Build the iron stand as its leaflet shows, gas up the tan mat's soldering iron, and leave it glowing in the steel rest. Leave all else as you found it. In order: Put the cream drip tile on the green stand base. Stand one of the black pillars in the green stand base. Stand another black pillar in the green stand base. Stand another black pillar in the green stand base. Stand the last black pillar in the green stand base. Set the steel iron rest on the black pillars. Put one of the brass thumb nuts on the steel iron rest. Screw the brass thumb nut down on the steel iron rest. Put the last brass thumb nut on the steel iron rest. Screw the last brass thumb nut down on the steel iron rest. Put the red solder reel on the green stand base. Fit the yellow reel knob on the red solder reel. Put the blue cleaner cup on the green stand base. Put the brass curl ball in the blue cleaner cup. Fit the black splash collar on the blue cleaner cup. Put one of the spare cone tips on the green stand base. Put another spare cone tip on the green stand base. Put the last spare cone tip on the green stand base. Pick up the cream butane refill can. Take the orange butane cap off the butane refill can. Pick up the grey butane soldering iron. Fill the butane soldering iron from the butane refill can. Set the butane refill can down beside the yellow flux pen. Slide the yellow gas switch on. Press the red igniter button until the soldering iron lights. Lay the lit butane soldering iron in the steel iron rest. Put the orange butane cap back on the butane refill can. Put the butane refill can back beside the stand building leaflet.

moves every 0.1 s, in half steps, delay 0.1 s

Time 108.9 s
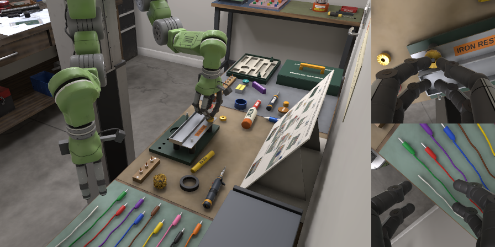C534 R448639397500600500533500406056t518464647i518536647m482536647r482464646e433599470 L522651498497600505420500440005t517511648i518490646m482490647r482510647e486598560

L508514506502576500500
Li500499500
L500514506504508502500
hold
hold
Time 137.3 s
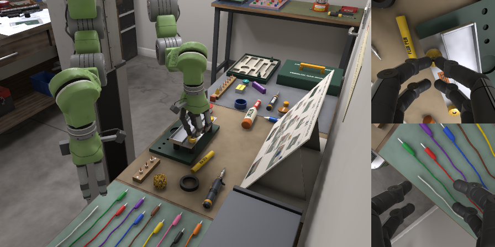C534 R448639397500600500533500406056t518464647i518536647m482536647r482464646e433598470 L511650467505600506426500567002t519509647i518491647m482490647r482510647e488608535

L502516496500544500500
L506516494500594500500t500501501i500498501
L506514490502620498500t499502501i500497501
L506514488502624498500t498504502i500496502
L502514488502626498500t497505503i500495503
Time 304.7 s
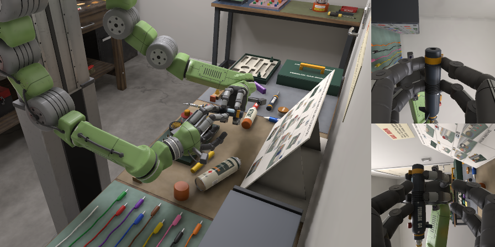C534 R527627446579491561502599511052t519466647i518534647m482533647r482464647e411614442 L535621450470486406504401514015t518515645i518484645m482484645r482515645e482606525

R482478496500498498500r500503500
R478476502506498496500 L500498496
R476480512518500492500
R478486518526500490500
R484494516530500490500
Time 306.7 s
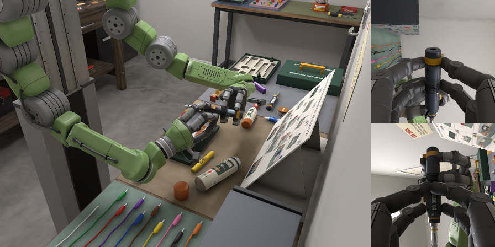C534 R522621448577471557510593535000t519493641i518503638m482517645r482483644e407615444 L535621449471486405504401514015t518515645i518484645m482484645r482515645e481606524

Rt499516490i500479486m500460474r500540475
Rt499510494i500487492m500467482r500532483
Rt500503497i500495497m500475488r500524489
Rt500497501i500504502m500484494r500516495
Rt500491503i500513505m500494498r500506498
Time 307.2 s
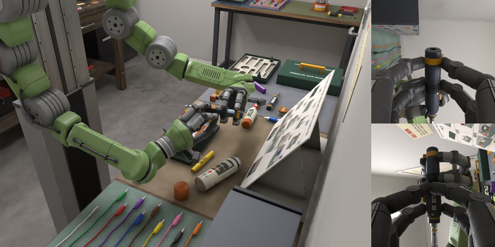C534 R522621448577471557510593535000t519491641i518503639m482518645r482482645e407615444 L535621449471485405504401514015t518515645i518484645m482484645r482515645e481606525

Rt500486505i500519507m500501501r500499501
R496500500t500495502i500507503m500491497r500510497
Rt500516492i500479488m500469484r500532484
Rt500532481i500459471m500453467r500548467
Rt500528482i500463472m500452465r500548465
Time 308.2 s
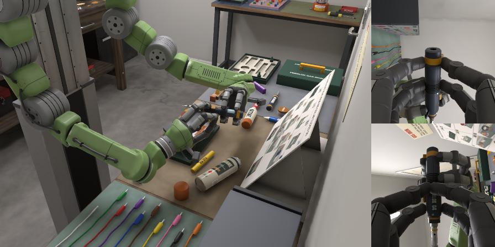C534 R522621448577471557510593535000t518492640i518503638m482517645r482483644e407615444 L535621449471486405504401514015t518515645i518484645m482484645r482515645e481606525

Rt500487505i500519508m500498500r500502500
Rt500493503i500510504m500491497r500509497
Rt500514494i500483490m500470484r500531484
Rt500531482i500460471m500453467r500548467
Rt500528483i500463473m500453465r500548466
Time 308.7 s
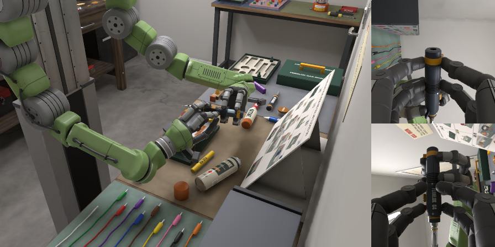C534 R522621448577471557510593535000t518493639i518503637m482517645r482483644e407615444 L535621449471486405504401514015t518515645i518484645m482484645r482515645e481606525

Rt500517489i500477485m500456470r500543471
Rt500511494i500485492m500463478r500536479
Rt500505497i500493497m500471484r500529485
Rt500498500i500501501m500479490r500520491
Rt500492503i500510505m500488496r500511497
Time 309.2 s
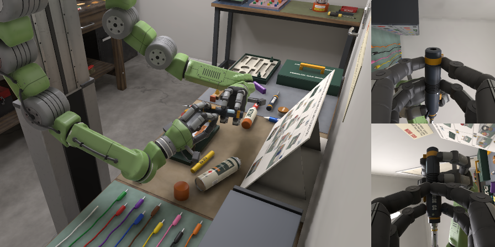C534 R522621448577471557510593535000t518491640i518503638m482517645r482483644e407615444 L535621449471486405504401514015t518515645i518484645m482484645r482515645e481606525

Rt500486505i500519507m500498499r500501500
Rt500493503i500510504m500491497r500509497
Rt500514494i500483491m500470485r500531485
Rt500531482i500461473m500454468r500547468
Rt500528482i500463473m500453465r500548466
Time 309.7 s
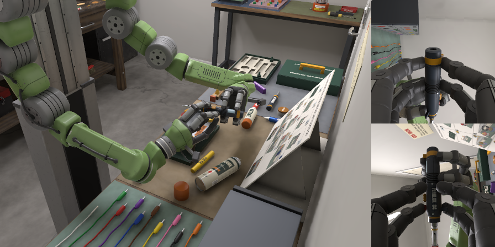C534 R522621448577471557510593535000t518491640i518506639m482518645r482483645e407615444 L535621449471486405504401514015t518515645i518484645m482484645r482515645e481606525

Rt500517489i500477484m500456469r500543470
Rt500510494i500485492m500463478r500536479
Rt500504498i500493497m500471485r500529486
Rt500498501i500501502m500479491r500520492
Rt500492503i500510505m500488495r500511496
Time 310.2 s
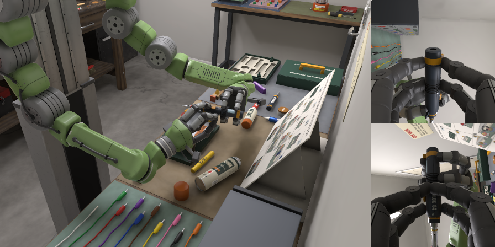C534 R522621448577471557510593535000t518492640i518503638m482517645r482483644e407615444 L535621449471486405504401514015t518515645i518484645m482484645r482515645e481606525

Rt500486505i500519507m500498499r500501500 Lt499466479i501549461m501549460r501453466
Rt500493503i500510504m500491497r500509497
Rt500513494i500483490m500470484r500531485
Rt500531482i500460472m500454468r500547468 Li501549461m501549462r501453466
Rt500528482i500463473m500453465r500547466
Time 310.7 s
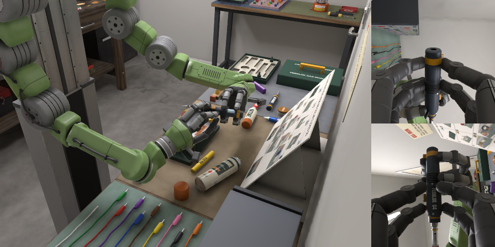C534 R522621448577471557510593535000t518492639i518503637m482517645r482484644e407615444 L535621449471486405504401514015t517515645i518484645m482484645r482515645e481606525

Rt500517490i500478485m500456470r500543471
Rt500511494i500486492m500463477r500536479 Lt501465479i501549461m501549460r501453466
Rt500505498i500494498m500470485r500528487
Rt500498501i500502502m500479491r500520492
Rt500492503i500511505m500488496r500511497
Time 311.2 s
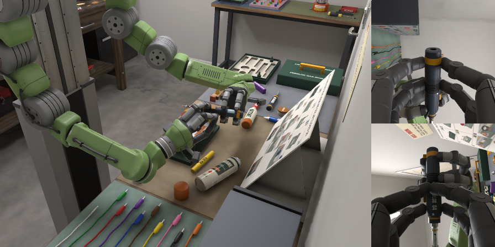C534 R522621448577471557510593535000t518491640i518503638m482517645r482483644e407615444 L535621449471486405504401514015t518515645i518484645m482484645r482515645e481606525

Rt500486505i500519507m500498499r500501500
Rt500487505i500518507m500501500r500500501
Rt500499501i500502501m500490496r500511497
Rt500520491i500474487m500468484r500532484
Rt500534480i500456469m500453467r500548467
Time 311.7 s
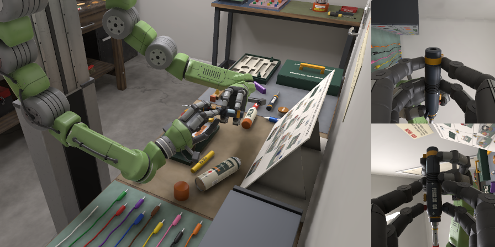C534 R522621448577471557510593535011t518485643i518512642m482519646r482482645e407615444 L535621449471486405504401514015t518515645i518484645m482484645r482515645e481606525

Rt500529482i500463472m500452464r500547465
Rt500517490i500477485m500456470r500543471
Rt500511494i500485492m500463478r500536479
Rt500504498i500493497m500471485r500528486
Rt500498501i500501501m500479491r500520492
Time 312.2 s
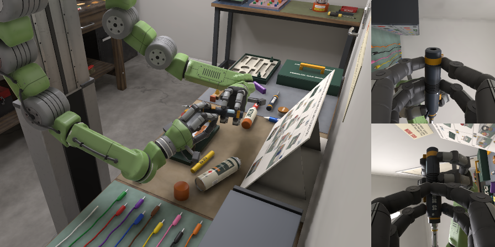C534 R522621448577471557510593535000t518492640i518503638m482517645r482484644e407615444 L535621449471486405504401514015t518515645i518484645m482484645r482515645e481606525

Rt500492503i500510505m500488496r500511497
Rt500486504i500519507m500498499r500501500
Rt500493502i500510504m500491496r500509497
Rt500513494i500483490m500470484r500531484
Rt500531483i500460473m500454468r500547468
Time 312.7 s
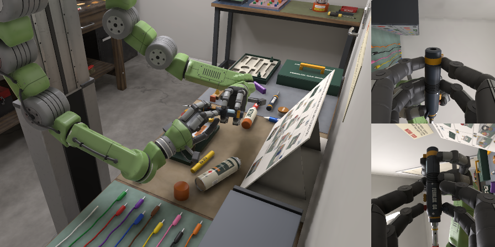C534 R522621448577471557510593535018t518482643i518516643m482519646r482480645e407615444 L535620449471486405504401514015t518515645i518484645m482484645r482515645e481606525

Rt500528483i500463473m500453465r500547466
Rt500517490i500478485m500456470r500543471
Rt500511494i500486492m500463478r500536479
Rt500505497i500493497m500471484r500528486
Rt500498501i500502502m500479491r500520492
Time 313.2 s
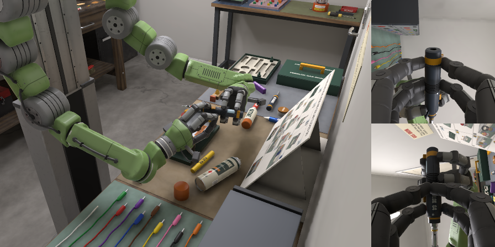C534 R522621448577471557510593535000t518492639i518503637m482517645r482483644e407615444 L535621449471486405504401514015t518515645i518484645m482484645r482515645e481606525

Rt500492503i500510505m500488496r500511497
Rt500486505i500519507m500498499r500501500
Rt500489504i500516506m500498499
Rt500509496i500488494m500475488r500525489
Rt500529485i500463477m500457473r500544474
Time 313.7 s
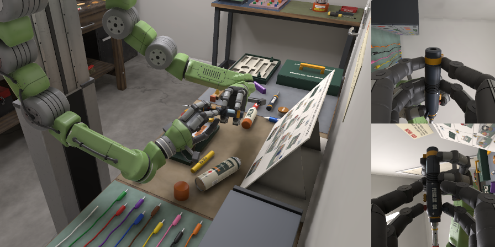C534 R522621448577471557510593535018t518482643i518516644m482519646r482480645e407615444 L535620449471486405504401514015t518515645i518484645m482484645r482515645e481606525

Rt500532481i500458470m500452465r500549466
Rt500519488i500475481m500455467r500545468
Rt500512492i500483489m500461475r500538476
Rt500506496i500491495m500468482r500531483
Rt500500499i500499500m500476489r500523490
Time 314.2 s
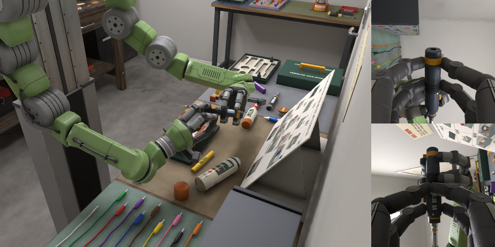C534 R522621448577471557510593535000t518492639i518502637m482517645r482484644e407615444 L535621449471486405504401514015t518515645i518484645m482484645r482515645e481606525

Rt500494503i500508504m500485494r500514495
Rt500488505i500517507m500495498r500504499
Rt500487505i500518507m500498499r500502500
Rt500507497i500491496m500476489r500525489
Rt500526485i500466477m500458473r500543473
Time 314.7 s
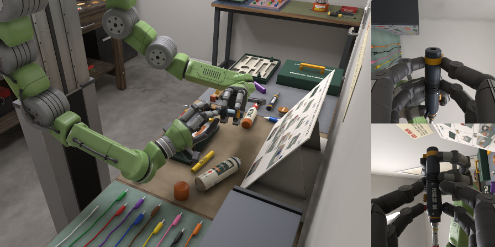C534 R522621448577471557510593535022t518480644i518518644m482520646r482480646e407615444 L535620449471486405504401514015t518515645i518484645m482484645r482515645e481606525

Rt500532480i500459469m500452464r500548465
Rt500519488i500475481m500454466r500545468
Rt500512494i500484491m500461475r500538477
Rt500505497i500492496m500468482r500531484
Rt500499500i500499501m500476489r500523490
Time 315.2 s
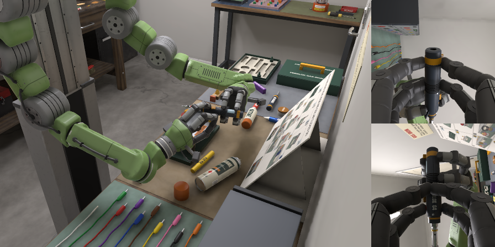C534 R522621448577471557510593535000t518493639i518503637m482517645r482484644e407615444 L535621449471486405504401514015t518515645i518484645m482484645r482515645e481606525

Rt500493503i500508504m500485494r500514495
Rt500487505i500517507m500495498r500504499
Rt500487505i500518507m500498499r500502500
Rt500507497i500491496m500476489r500525489
Rt500527485i500466477m500458473r500543473
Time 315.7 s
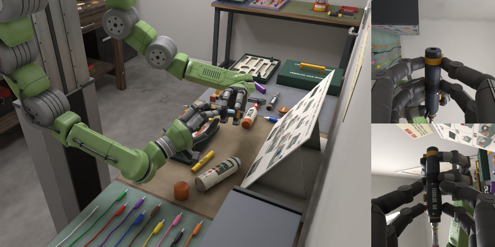C534 R522621448577471557510593535019t518481643i518516644m482519646r482480645e407615444 L535620449471486405504401514015t518515645i518484645m482484645r482515645e481606525

Rt500532481i500459470m500452465r500548466
Rt500519489i500475482m500454467r500545469
Rt500512494i500484491m500461475r500538477
Rt500505497i500491496m500468482r500531484
Rt500499500i500499501m500476489r500523490
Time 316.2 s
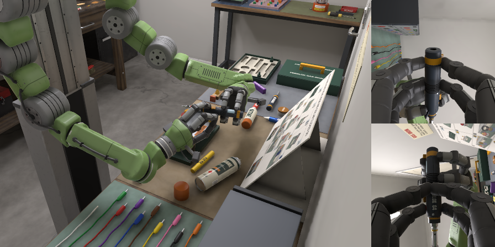C534 R522621448577471557510593535000t518493639i518503637m482517645r482484644e407615444 L535621449471486405504401514015t518515645i518484645m482484645r482515645e481606525

Rt500493503i500508504m500485494r500514495
Rt500487505i500517507m500495498r500504499
Rt500490504i500514506m500494498r500506499
Rt500510495i500487493m500472486r500529486
Rt500528484i500463475m500455470r500546470
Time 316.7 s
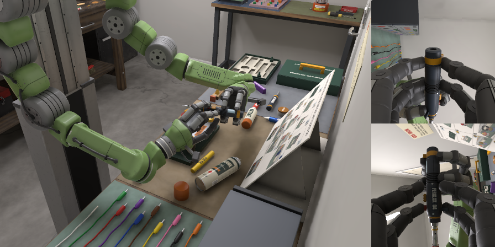C534 R522621448577471557510593535014t518484643i518514643m482519646r482481645e407615444 L535620449471486405504401514015t518515645i518484645m482484645r482515645e481606525

Rt500529482i500462471m500452464r500548465
Rt500517490i500477484m500456468r500543470
Rt500510494i500486491m500462476r500537478
Rt500504498i500493497m500470484r500529485
Rt500498501i500501502m500478490r500521491
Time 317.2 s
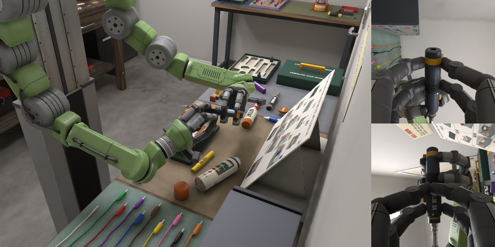C534 R522621448577471557510593535000t518492639i518503637m482517645r482484644e407615444 L535621449471486405504401514015t518515645i518484645m482484645r482515645e481606525

Rt500492503i500510505m500487495r500512496
Rt500486506i500519508m500497499r500502500
Rm500498499r500502500
Rt500509496i500489494m500476488r500525489
Rt500529485i500463476m500457473r500544473
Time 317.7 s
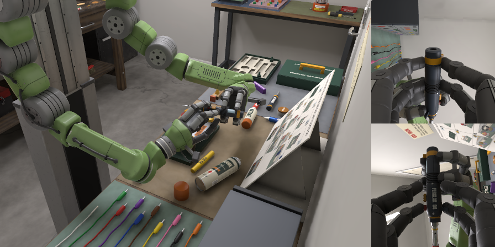C534 R522621448577471557510593535019t518481644i518517644m482519646r482480645e407615444 L535620449471486405504401514015t518515645i518484645m482484645r482515645e481606525

Rt500532480i500458468m500452464r500548465
Rt500519488i500475481m500454466r500545468
Rt500512493i500483490m500461475r500538476
Rt500506497i500491496m500468482r500531484
Rt500499500i500499501m500476489r500523490
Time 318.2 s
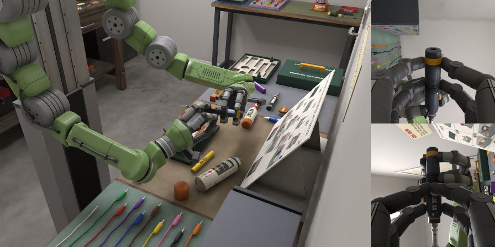C534 R522621448577471557510593535000t518493639i518503637m482517645r482484644e407615444 L535621449471486405504401514015t518515645i518484645m482484645r482515645e481606525

Rt500493503i500508504m500485494r500514495
Rt500487505i500516507m500495498r500504499
Ri500516506m500496498r500504499
Rt500509496i500490494m500474487r500527488
Rt500528484i500465476m500456471r500544472
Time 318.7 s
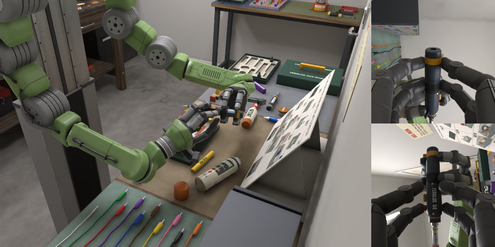C534 R522621448577471557510593535021t518480644i518517644m482519646r482480645e407615444 L535621449471486405504401514015t518515645i518484645m482484645r482515645e481606525

Rt500530481i500461471m500452465r500548466
Rt500517489i500476484m500455468r500544469
Rt500511494i500485492m500462476r500537477
Rt500505498i500493497m500469483r500530484
Rt500499500i500500501m500477489r500522490
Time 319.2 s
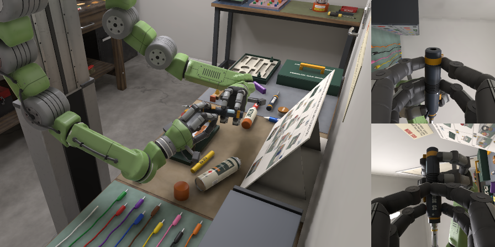C534 R522621448577471557510593535000t518493639i518503637m482517645r482484644e407615444 L535621449471486405504401514015t518515645i518484645m482484645r482515645e481606525

Rt500493503i500509505m500486495r500513496
Rt500487505i500518508m500496499r500503500
Ri500515506m500496498r500504499
Rt500509496i500488493m500474487r500527487
Rt500528484i500463475m500456470r500545471
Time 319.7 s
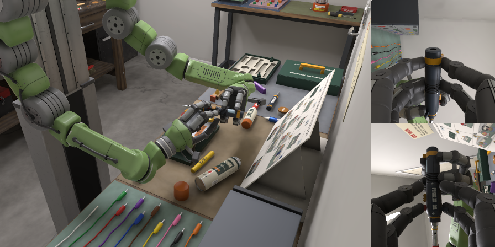C534 R522621448577471557510593535016t518483643i518515643m482519646r482481645e407615444 L535621449471486405504401514015t518515645i518484645m482484645r482515645e481606525

Rt500531482i500460471m500452465r500548466
Rt500519488i500475482m500454466r500545468
Rt500513493i500483490m500460474r500539476
Rt500506496i500491496m500468482r500532483
Rt500500499i500499500m500476488r500524489
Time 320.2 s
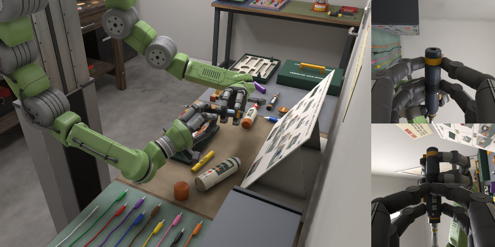C534 R522621448577471557510593535000t518492639i518503637m482517645r482484644e407615444 L535621449471486405504401514015t518515645i518484645m482484645r482515646e481606525

Rt500494503i500507504m500485494r500515495
Rt500488505i500516507m500494498r500505499
Rt500488505i500517507m500496499r500504499
Rt500508496i500490495m500474487r500526488
Rt500527484i500465476m500456471r500544471
